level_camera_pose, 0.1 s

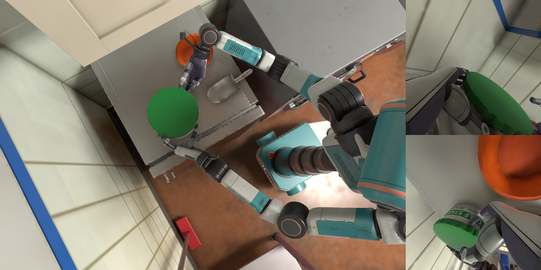R -82 1105 318, -47 -4 -88, -1 100 -4, 68, tips 14 8 122, 21 73 123, 4 109 122, -12 73 119, -16 29 81. L -93 1126 151, -25 26 93, 97 12 23, 93, tips 18 20 118, 24 -127 106, 4 -123 117, -14 -114 115, -28 -102 98. Camera 1207, 0 99 11, 100 0 0
R479776330453496412499600496068t500500500i500500500m500500500r500500500l500500500 L477781288475526593597512523093t500500500i500500500m500500500r500500500l500500500

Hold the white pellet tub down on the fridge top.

R479776328453496412499600496068l500499495 L478782290475526593597512522093i499502501m500502500
